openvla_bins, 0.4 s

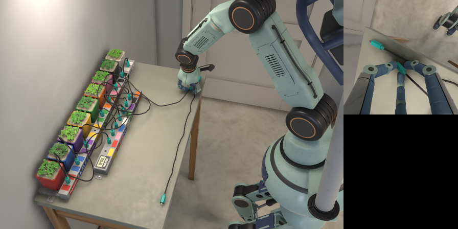R 80 -114 1503, 9 46 88, -33 85 -41, 20, tips 0 -18 146, 15 9 146, -15 9 146. Base. Camera 1909, 0 -67 -74

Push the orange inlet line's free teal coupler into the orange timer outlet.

129 125 130 145 134 122 17 128 130 127 125 127 127 131 127 126 128 128 128
